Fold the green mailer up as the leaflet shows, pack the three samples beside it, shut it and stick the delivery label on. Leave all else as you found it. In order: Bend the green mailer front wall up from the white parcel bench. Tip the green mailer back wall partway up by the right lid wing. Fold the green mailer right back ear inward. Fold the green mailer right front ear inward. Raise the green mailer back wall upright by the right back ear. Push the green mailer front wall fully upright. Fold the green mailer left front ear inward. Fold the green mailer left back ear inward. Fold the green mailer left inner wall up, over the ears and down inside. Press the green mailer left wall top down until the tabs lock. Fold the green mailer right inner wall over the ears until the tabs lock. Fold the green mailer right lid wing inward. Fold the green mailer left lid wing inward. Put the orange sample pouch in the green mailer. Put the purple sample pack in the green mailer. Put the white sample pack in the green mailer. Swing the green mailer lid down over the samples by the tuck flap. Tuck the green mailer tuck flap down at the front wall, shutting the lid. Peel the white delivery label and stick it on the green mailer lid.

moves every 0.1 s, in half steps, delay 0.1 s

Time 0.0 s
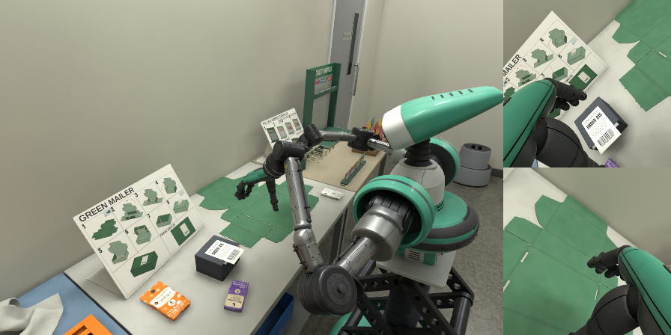C525 R535639516500600499425501566096t515488623i521606624m504606625r487607622l472604602e621612550 L505619437500600501576500435096t515512623i521394624m504394625r487393622l472396602e539625356

hold
R502492499e504478500 L502492499
R502476499e513440499 L502476499e497492508
R502460499501500502500e518414497 L501462497501500502500e495482513
R502458499e517416493 L502458499e496476511
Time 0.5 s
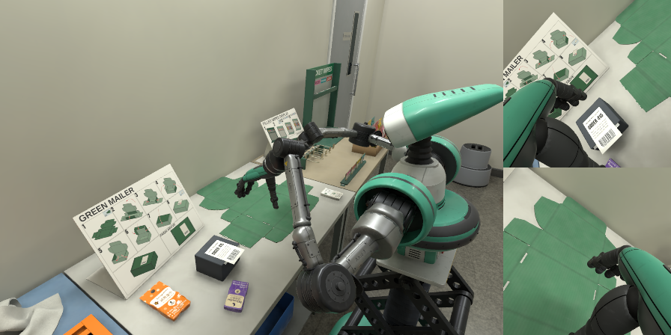C525 R535633515499600500425500566096t515488623i521606624m504606625r487607622l472604602e623601549 L505614436500600501576501435096t515512623i521394624m504394625r487393622l472396602e538622358

R502474499e512438493 L502472499e498482510
R498488501497500499500e508462494 L499488503e496496511
R497502503e504484498 L497502503499500498500e497504508
R499504503e500498500
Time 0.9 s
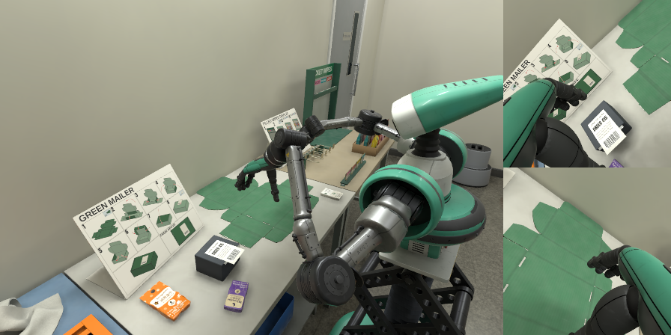C525 R535631515500600499425501566096t515488623i521606624m504606625r487607622l472604602e625592548 L505612436500600501576500435096t515512623i521394624m504394625r487393622l472396602e537621359

hold
hold
B500499501
B504495511
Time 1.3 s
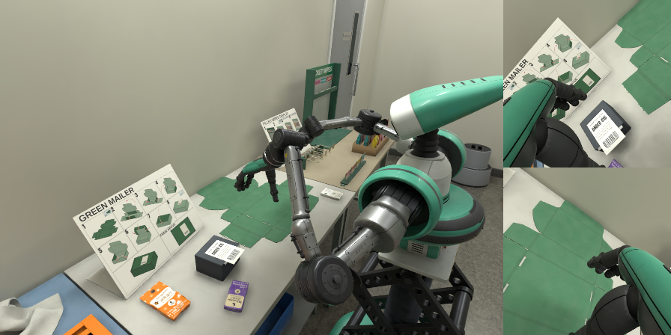C525 R535631515500600499425501566096t515488623i521606624m504606625r487607622l472604602e625592549 L505612437500600501576500435096t515512623i521394624m504394625r487393622l472396602e537620359

B510487528
R500500504500500500500 B515479545
R499502509 L499500509 B518475553
B518476551
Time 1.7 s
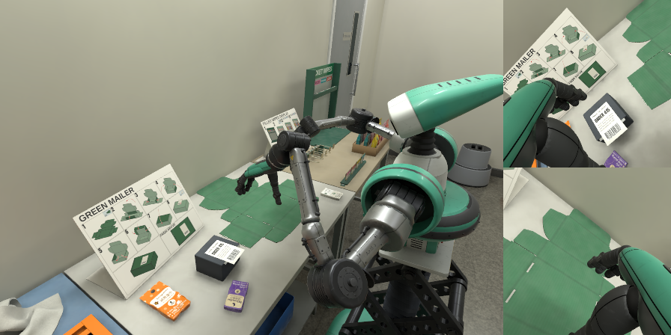C525 R526631513500600499417501555096t515488623i521606624m504606625r487607622l472604602e613592556 L507612431500600501584500445096t515512623i521394624m504394625r487393622l472396602e548621358

B514482540
B507491522
hold
hold
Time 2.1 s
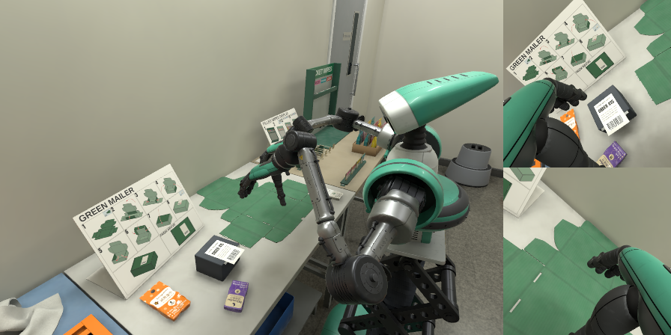C525 R522631511500600499414501551096t515488623i521606624m504606625r487607622l472604602e605592560 L508612428500600500587500450096t515512623i521394624m504394625r487393622l472396602e554621358

hold
hold
hold
hold
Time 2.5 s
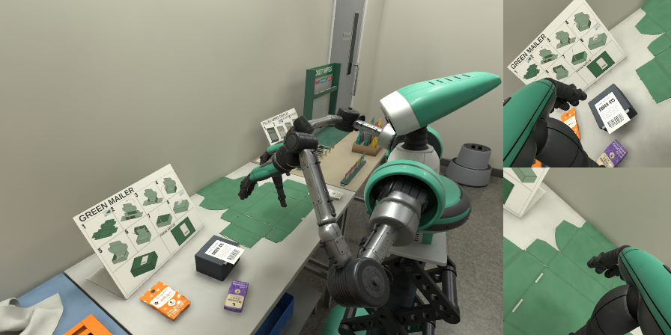C525 R523631511500600499414501551096t515488623i521606624m504606625r487607622l472604602e605592560 L508612428500600501587500450096t515512623i521394624m504394625r487393622l472396602e554621358

hold
hold
hold
hold
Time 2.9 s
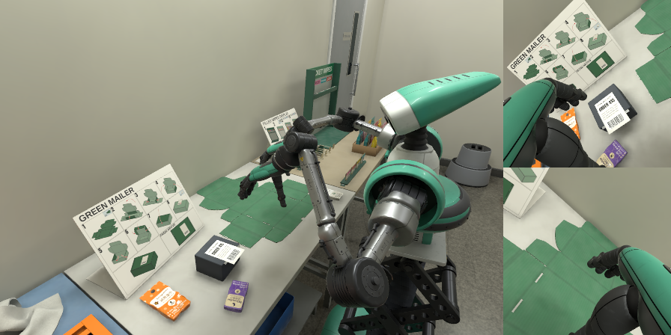C525 R523631510500600499414501551096t515488623i521606624m504606625r487607622l472604602e605592560 L508612427500600501587500450096t515512623i521394624m504394625r487393622l472396602e554621358

hold
R501502497497500499500
R502506490492500497500
R502510484485502496500e501504502
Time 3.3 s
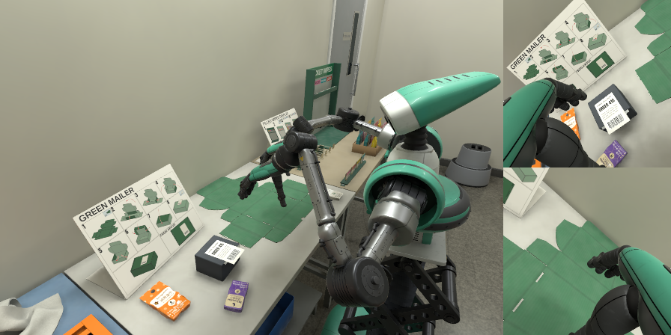C525 R523632510501600497414503551096t515488623i521606624m504606625r487607622l472604602e605593560 L508612428500600501586500450096t515512623i521394624m504394625r487393622l472396602e554621358

R504516479478502494500e501504502
R505518472471502493500e505508507
R508520462461504491500e506514508
R509518455453506487500e506516508
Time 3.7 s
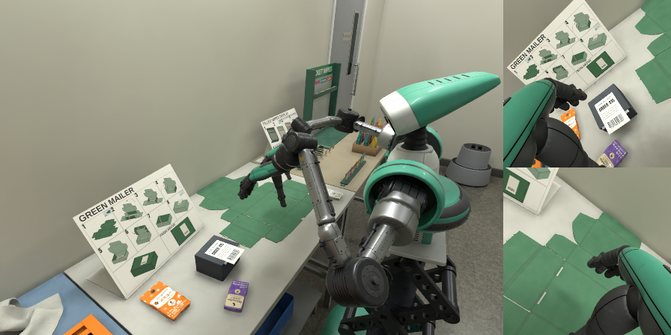C525 R524635503506597476415518550096t515488623i521606624m504606625r487607622l472604602e606594561 L508612428500600501587500450096t515512623i521394624m504394625r487393622l472396602e554621358

R508512449448510485500e505512507
R508506442443512483500e505516507
R506498439436516482500e506520508
R503484436427522481500e509524511
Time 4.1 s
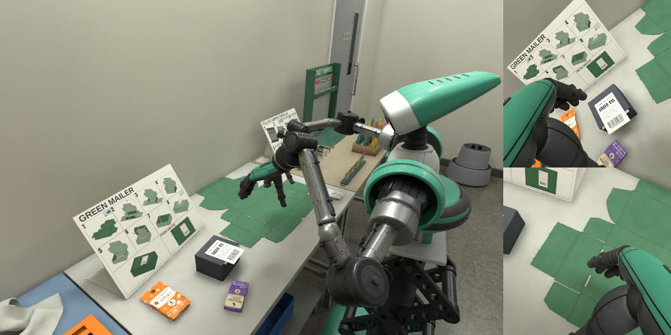C525 R526636488513574434425551542096t515488623i521606624m504606625r487607622l472604602e606598562 L508612427500600501586500450096t515512623i521394624m504394625r487393622l472396602e554621358

R496466434421526477500e506524508
R487446434413530474500e502526504
R477432442408534472500e504528505
R465416459403540468500e507528506
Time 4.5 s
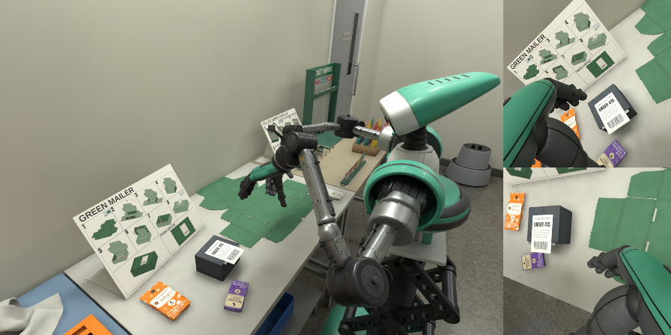C525 R522622473502518402445582514096t515488623i521606624m504606625r487607622l472604602e607603563 L508612428500600501587500450096t515512623i521394624m504394625r487393622l472396602e554621358

R452408484400544460500e507530506
R438408512398548455500e506534504
R424414541396552451500e506534504
R415430571396554445500e509534505
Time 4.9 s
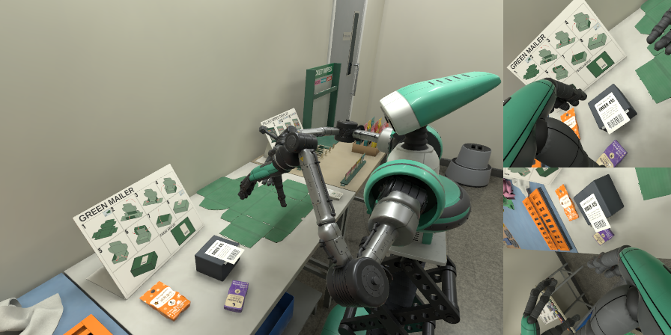C525 R507602478463455419472589464096t515488623i521606624m504606625r487607622l472604602e608609564 L508612428500600501586500450096t515512623i521394624m504394625r487393622l472396602e554621358

R410452600394556441500e509536505
R409480622394556437500e510536502
R411514638395556434500e512536502
R422548647396554431500e512534502
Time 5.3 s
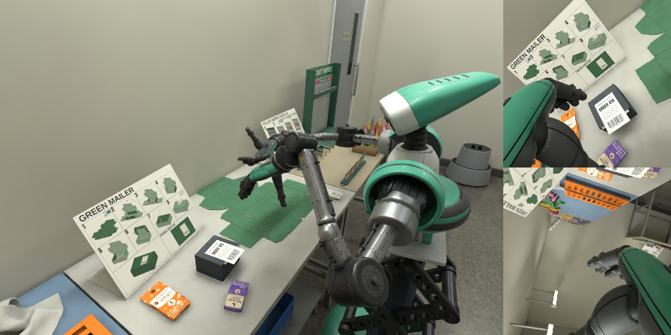C525 R486599506417446485481552417096t515488623i521606624m504606625r487607622l472604602e610615564 L508612428500600501587500450096t515512623i521394624m504394625r487393622l472396602e554621358

R438584649398554429500
R457612638399554428500
R476630617402554429500e507534497
R491636591408552428500e500534489
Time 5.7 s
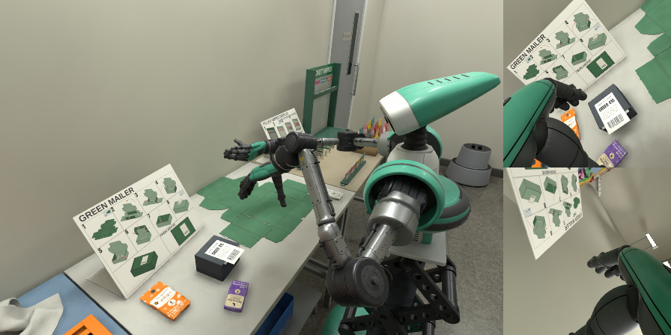C525 R478621533407495536464506407096t515488623i521606624m504606625r487607622l472604602e612621565 L508612428500600501586500450096t515512623i521394624m504394625r487393622l472396602e554621358

R508632569418548426500e494526487
R523620553428546429500e493514488
R539612540435540430500e493510490
R550598524441532434500e494506492
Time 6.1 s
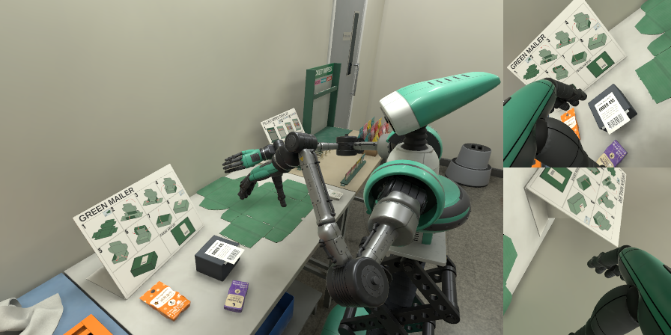C525 R485653546442568545430487430096t515488623i521606624m504606625r487607622l472604602e611625562 L508612428500600501587500450096t515512623i521394624m504394625r487393622l472396602e554621358

R556580515447526438500e495504493
R559558520456520443500
R554534534463514450500
R549514542468510461500
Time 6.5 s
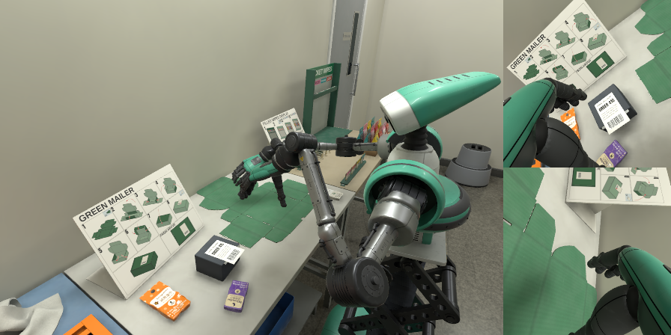C525 R498665550479594525419497442096t515488623i521606624m504606625r487607622l472604602e610625562 L508612428500600501586500450096t515512623i521394624m504394625r487393622l472396602e554621358

R544504542471506469500
R539496535475504476500
R533490525477500482500
R528488519480500485500
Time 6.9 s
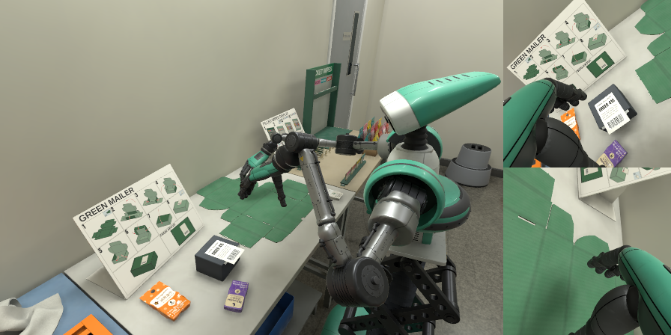C525 R506665556494599510417500444096t515488623i521606624m504606625r487607622l472604602e610624563 L508612428500600501586500450096t515512623i521394624m504394625r487393622l472396602e554621358

R523490512484498487500
R517492508488498492500e502488504
R511494504494500496500
hold
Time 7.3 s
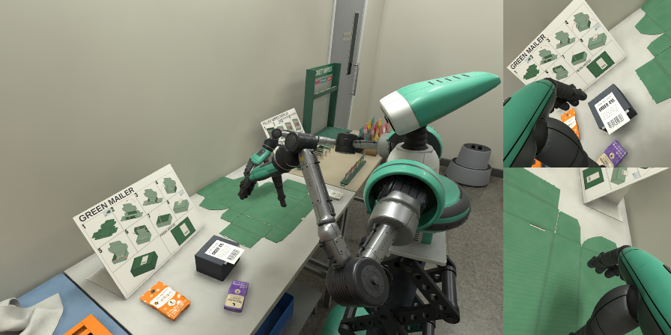C525 R509663557500600501418500443096t515488623i521606624m504606625r487607622l472604602e611622563 L508612428500600501587500450096t515512623i521394624m504394625r487393622l472396602e554621358

R502500499497500499500
R500500500
R500500500500500500500
hold
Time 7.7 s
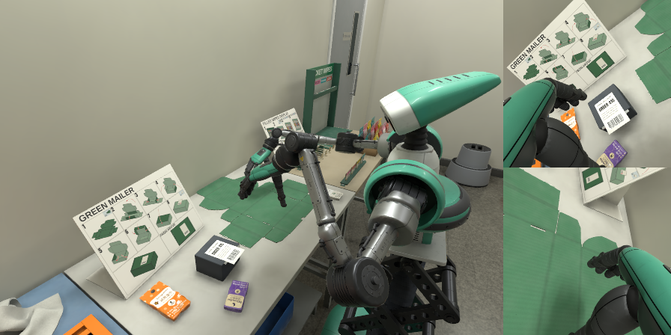C525 R510663557500600500418500443096t515488623i521606624m504606625r487607622l472604602e611622563 L508612428500600501586500450096t515512623i521394624m504394625r487393622l472396602e554621358

L500500500
L500506504
L496514511501498497500e496508506
L494522516502494495500e491512510
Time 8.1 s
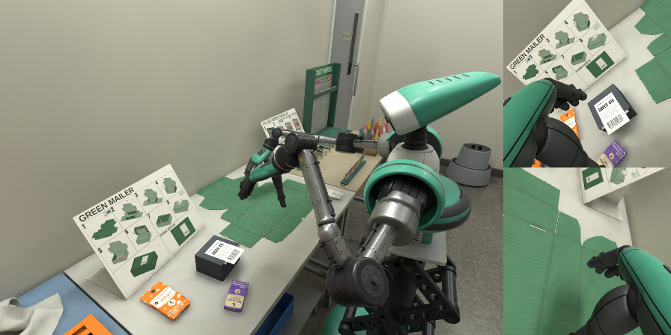C525 R510663557500600500418500443096t515488623i521606624m504606625r487607622l472604602e611622563 L508613429501600501587500450096t515512623i521394624m504394625r487393622l472396602e554621358

L492532523502494495500e492518512
L493542534503494492500e488522518
L492546543503492492500e484524524
L495554550503492492500e482528529
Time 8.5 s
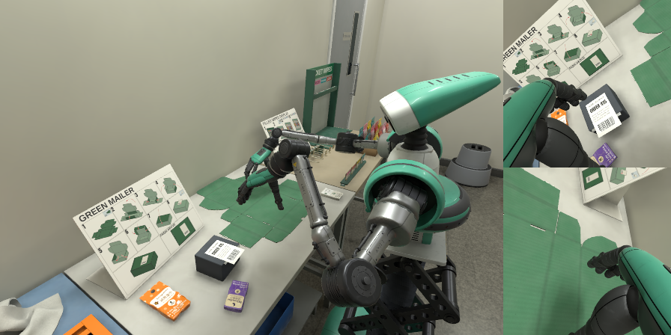C525 R510663557500600500418500443096t515488623i521606624m504606625r487607622l472604602e611622563 L506623436507600503589495456096t515512623i521394624m504394625r487393622l472396602e551625362

L499558559504492494500e482528534
L504560570502494495500e479530537
L512562578502496495500
L519562585
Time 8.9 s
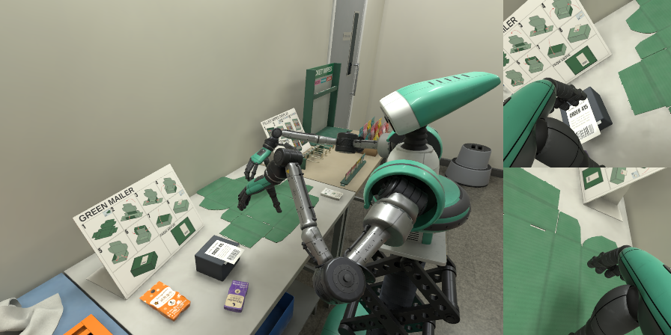C525 R510663557500600500418500443096t515488623i521606624m504606625r487607622l472604602e611622563 L508636452512599504591491459096t515512623i521394624m504394625r487393622l472396602e547631370

L527562593502498499500e476526551
L536558598e475520554
L544554597502502504500e476516556
L552550595501506506500e477514558
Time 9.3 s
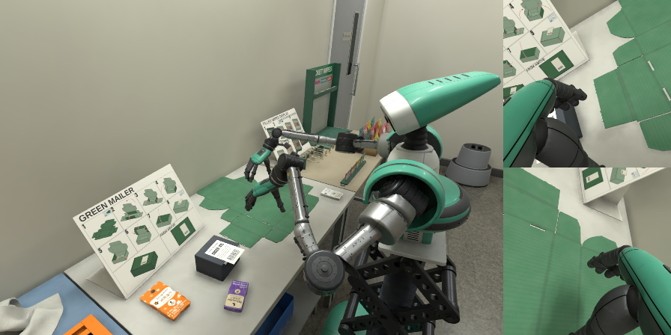C525 R510663557500600500418500443096t515488623i521606624m504606625r487607622l472604602e611622563 L514647469511599504591492459096t515512623i521394624m504394625r487393622l472396602e542636382

L559548592501506508500e477510558
R500498500 L563542586502508510500e479504557
L564540579502510510500e482502554
L565536570502510510500e484498553
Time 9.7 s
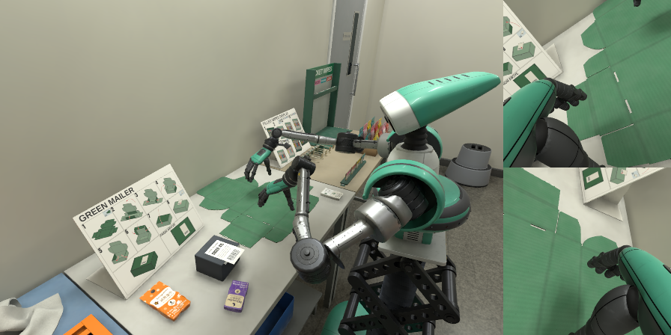C525 R510663558500600500418500443096t515488623i521606624m504606625r487607622l472604602e611622563 L527657488504600504589498454096t515512623i521394624m504394625r487393622l472396602e537637394

L563532560503510512500e486496548
L559528551503510512500e486494543
L553526542503510512500e489492540
L547522534504510509500e492492532
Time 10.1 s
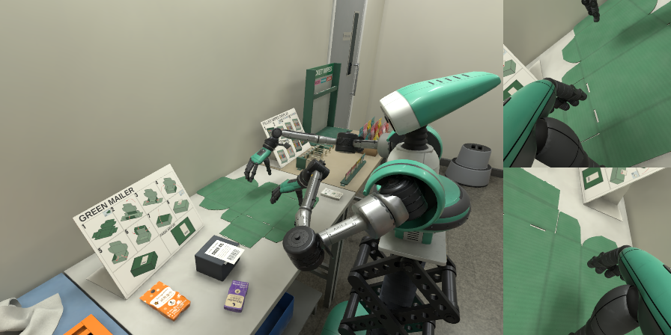C525 R510663557500600500418500443096t515488623i521606624m504606625r487607622l472604602e611622563 L540664500495600505584507447096t515512623i521394624m504394625r487393622l472396602e535636404

L541518524503510507500e494492527
L531514517502508506500e496494521
L523510512502506506500e496496517
L514506507e498496510
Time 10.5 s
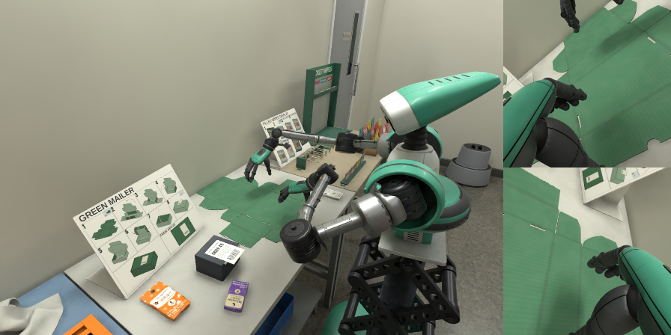C525 R510663557500600500418500443096t515488623i521606624m504606625r487607622l472604602e611622563 L546667504490599507581512443096t515512623i521394624m504394625r487393622l472396602e533635409

hold
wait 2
L500500500
Li499500500m500504500
Li498500500m500524497r500516501l500505502
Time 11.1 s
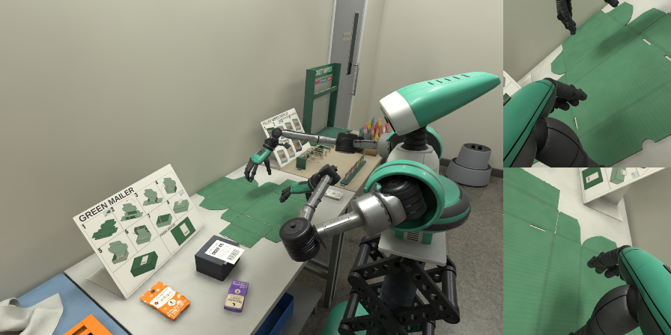C525 R510663557500600500418500443096t515488623i521606624m504606625r487607622l472604602e611622563 L546667504490599507581512443096t515512623i521394624m504394625r487393622l472396602e533635409

Li496500500m501551480r500543492l502529507
Li495500500m502555456r502562465l506558491
Lm502535456r503548448l507559463
Lm501512473l505533455
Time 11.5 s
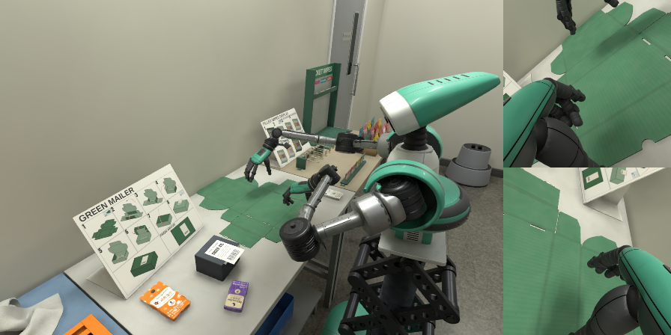C525 R510663557500600500418500443096t515488623i521606624m504606625r487607622l472604602e611622563 L546667504490599507581512443072t515512623i516395624m506454586r489456590l478454594e533635409

Lm500503492r501504480l501507466
Lm500501495l500500489
Rt500501501i500499501m500498500r500498500l500499501 Lt500499500i500502500r500500495l500500495
R497502499t500507501i500493501m500493500r500493500l500495503 L503502501t500493501i500507501
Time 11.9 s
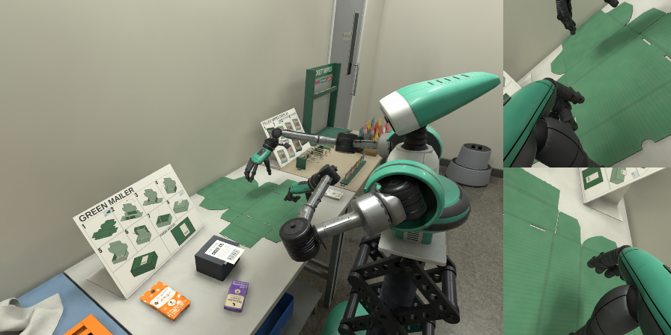C525 R510663557500600500418500443096t515488623i521606624m504606625r487607622l472604602e611622563 L546667504490599507581512443071t515512623i515396624m506457576r490460570l479462562e533635409

R494508496500498500500t500511501i500488501m500488500r500488500l500492504 L505508502t500488501i500512500
R491512493t500515501i500486501m500488500r500488500l500492504 L506514504t500486500i500508499
R487516495500498500500t500513500i500488500m500488500r500488500l501492504 L506520504t500487495
R484520494502498499500t500512500i500489500m500488500r500488500l501493503 L509524505t500488488i500506490
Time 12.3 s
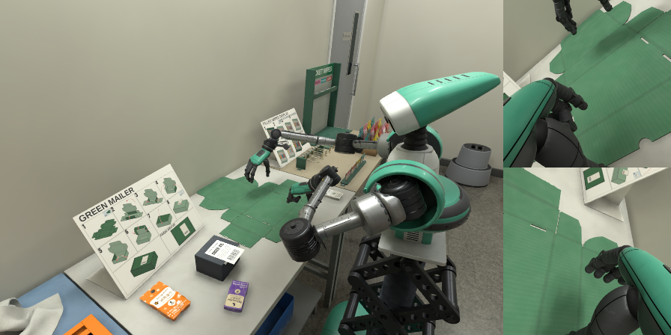C525 R508666557500600500418500442072t515504624i521590626m504592625r488592622l472595607e608622561 L547670505490599507581512443048t515496623i515410625m506457574r490460566l478461560e534636410

R483522492502496499500t500504500i500499500m500499500r500494500l501492502 L511528506t500488484i500511483
R486524493t501518499i500492500m500495500r500494500l500493501 L512528508t501491491i500509490
R489526496t500503500i500497500r500497500l500498500 L511528506t500490499i501511495m500500498r500499498l501499499
R492524497t500511499i500494499l499498500 L509528505t500499497i500501496m501500500r500499500l501500500
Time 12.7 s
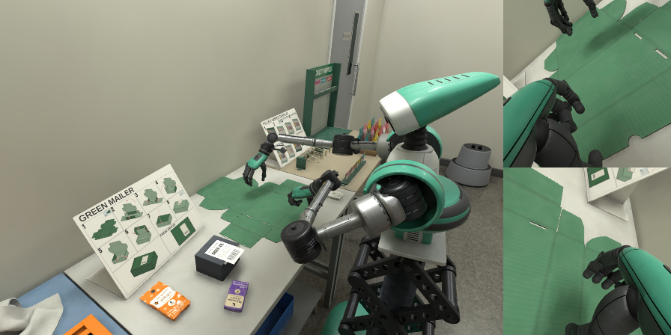C525 R505671555501600501419501441051t516517624i521581626m504585625r488583622l473586609e604623557 L549676506490599507581512443028t516483611i516422613m506456574r490460566l479461559e535639412

R495522498501498502500t499494500i500501500m500497500 L506526504t500496498i501505498m500500499r500500499l500500499
R497522499i500501500l500498500 L503524503t501487495i502512496m500500497r500500498l500500498
R500522500 L504524500t500502498i500498498m500500501r500500501l500500501
R500520500 L502520499t500504498i499496498m500500502l500500501
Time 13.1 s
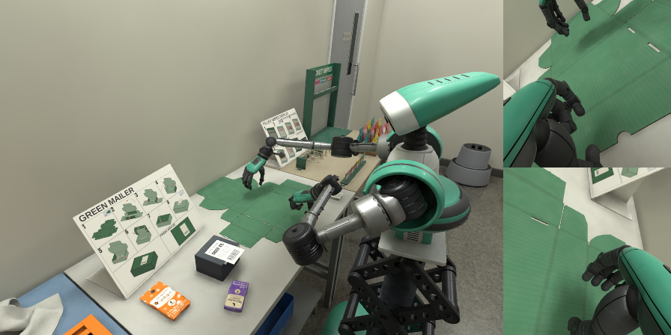C525 R504675555500600501420500440054t515513624i521582625m504582625r488582622l472584609e603625556 L550681506490599507581512442016t516475608i517432609m506456572r490460564l479461558e537641412

R500520500 L500520500t500510500i499490500e502500499
R500520500 L500520500i500496500
R500520500 L500518500i500498500
R499518498 L500516500
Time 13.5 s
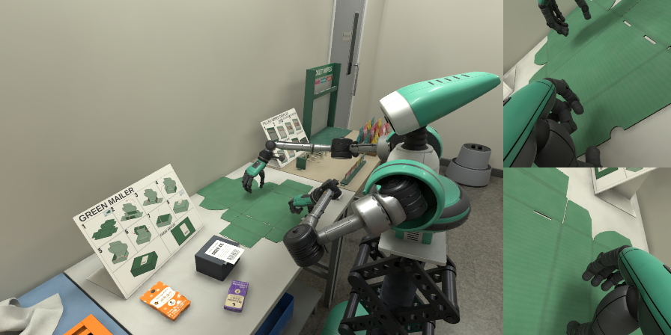C525 R504680555500600501420500440055t515512624i521582625m504582625r488582622l473584609e603626554 L550685506490599507581512442030t516484607i516422608m506456574r490460566l478461559e537642411

R500514500 L500516500
R500508500 L502516499
L502518499
L500520500
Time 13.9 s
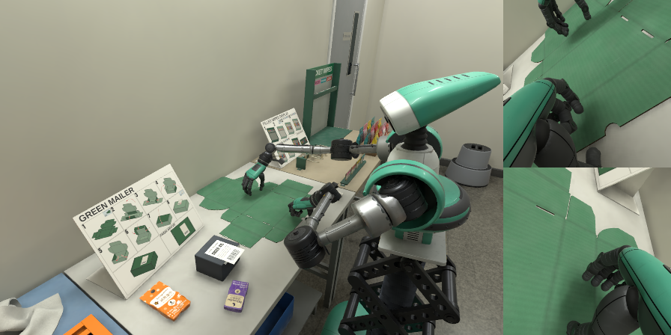C525 R504682555500600501420500440055t515512624i521582625m504582625r488582622l473584609e603627554 L550689506490599507581512442030t516484607i516422608m506456574r490460566l478461559e538643411

L500520500
L500514500
hold
hold
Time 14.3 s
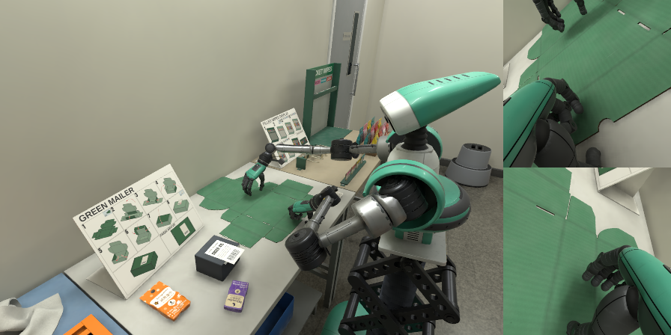C525 R504682555500600501420500440055t515512624i521582625m504582625r488582622l473584609e603627554 L550692506490599507581512442030t516484607i516422608m506456574r490460566l478461559e539644410

hold
R500504500 L493502505
R502510499 L485500511
R502512499 L481500512
R500512500 L481500512
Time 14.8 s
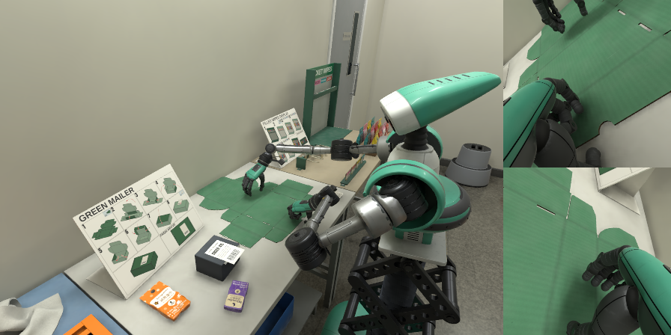C525 R504684555500600501420500440055t515512624i521582625m504582625r488582622l473584609e603627554 L548692508490599507581512442030t516484607i516422608m506456574r490460566l478461559e538644411

R500518500
R500524500 Lt499500500
R500528500 L500500500
R500524500
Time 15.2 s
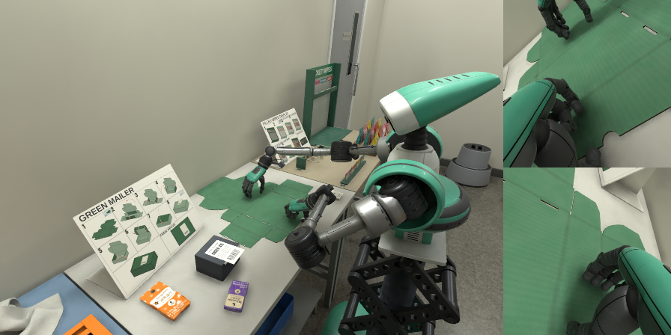C525 R504688555500600501420500440055t515512624i521582625m504582625r488582622l473584609e602628552 L547692509490599507581512442030t516484607i516422608m506456574r490460566l478461559e538644412

R503520501
hold
Ri500502500 Lt501500500
Rm500501500
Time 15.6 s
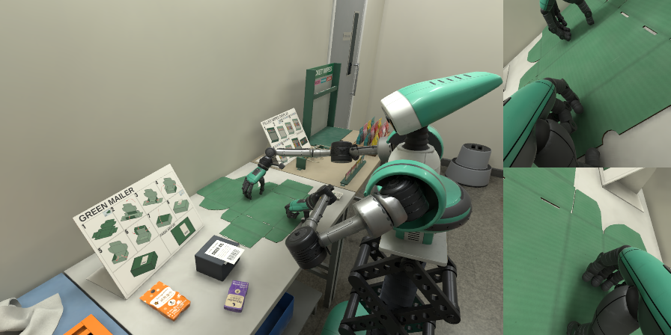C525 R504688554499600501420500440055t514511624i521580625m504581625r488582622l473584609e602628551 L547692509490599507581512442030t515484607i516422608m506456574r490460566l478461559e538644412

Rt501501500
Rt501501501
Ri500503501 L496502502
Rt502501501 L494502502
hold
Ri501503500
R503522501
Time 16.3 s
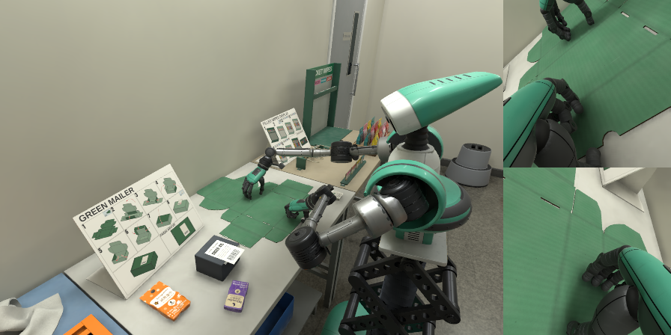C525 R504688555499600501420500440055t515512625i521581625m504582625r488582622l473584609e601628551 L546692509490599507581512442030t516484607i516422608m506456574r490460566l478461559e538644411

Ri501504500
R503526501 L497500503
R503534501 L493500505t499499500
R503540501 L492498506e494492507
L492494506
L492488506
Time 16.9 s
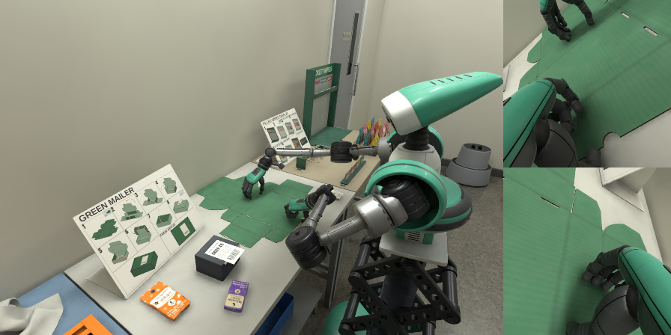C525 R504688554499600501420500440055t515511624i521580625m504582625r488582622l473584609e601628550 L546691509490599507581512442030t516484608i516422608m506456574r490460566l478461559e538643412

Ri500505501 L492484506
Ri500506501 L489478505t500499499
Rt502502500 L487470506498500501500
L486456508t500498498
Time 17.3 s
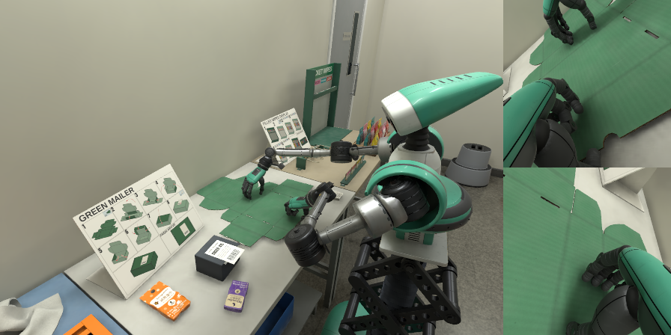C525 R504688554499600501420500440055t515511624i521580625m504582625r488582622l473584609e601628551 L546686509490599507581512442031t517485608i516422608m506456574r490460566l478461559e537641413

Ri500507500 L483444512t499498498
L478432514
Ri500508500 L471424519t499497498e483464516
L465420524
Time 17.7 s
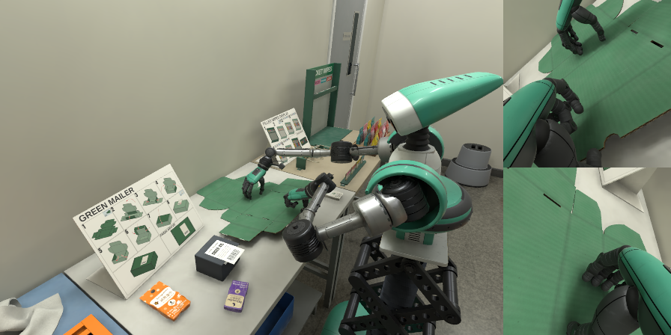C525 R504688554499600501420500440055t514512624i521581625m504582625r488582622l473584609e601628551 L544673511490599507581512442031t516485607i516422608m506456574r490460566l478461559e534637415

Rt503502501 L457420527
L454428531t499497498
Ri501508501 L449434533t499497498
L449444533
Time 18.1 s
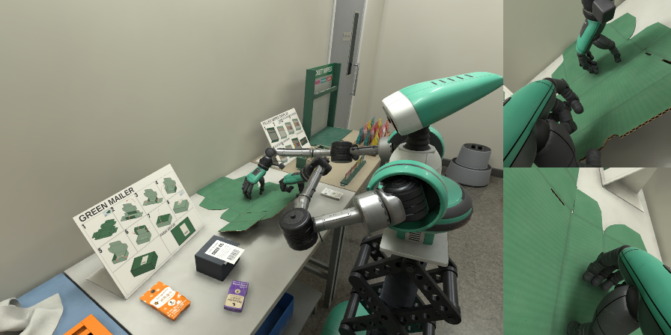C525 R504688554499600501420500440054t514512624i520581625m504582625r488582622l473584609e601628550 L537656516490599507581512442030t516485607i516422608m506456574r490460566l478461559e532630420

Rt504501500 L452456531t499497498e491470519
Ri502508500 L463474525t499497498
L474492516
Rt504500501
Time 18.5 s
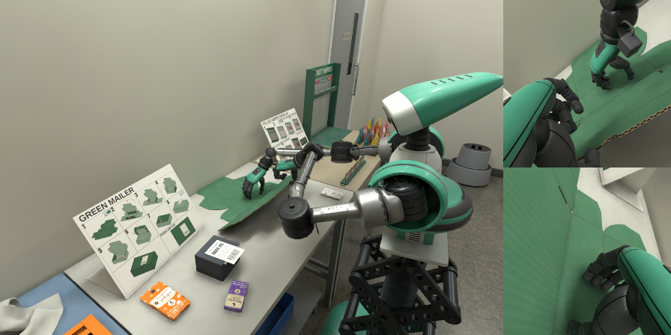C525 R504688555498600501420499440054t514513624i521582626m504582625r488582622l473584609e601628551 L532648520490599507581512442028t515483606i516422608m506456574r490460566l478461559e530625423

Rt504500501 L485510506t500499499
hold
L496522500
Rt505500501i502507500 L512544488t501500499
